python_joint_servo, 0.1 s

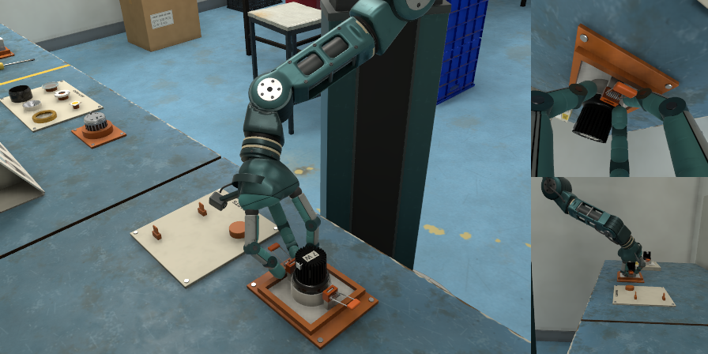R joints 68 0 67 55 -44 144, 321 -223 43, 43 33 -84, -60 80 0, 26, tips 0 -37 152, 12 7 152, -11 7 152. Torso joints 837. Base. Camera 889 -272 555, -84 1 -54, 5 100 -5
arm.servo_j([1.186, -0.003, 1.177, 0.961, -0.768, 2.509])
arm.gripper.move(0.026)
arm.move_thumb(0.000, -0.037, 0.152)
arm.move_index(0.012, 0.007, 0.152)
arm.move_middle(-0.011, 0.007, 0.152)
torso.move(0.837)
base.move(0.000, 0.000, 0.000)

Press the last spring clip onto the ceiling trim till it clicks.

arm.servo_j([1.198, -0.030, 1.272, 0.910, -0.818, 2.576])
arm.move_index(0.012, 0.006, 0.152)
arm.move_middle(-0.012, 0.006, 0.152)
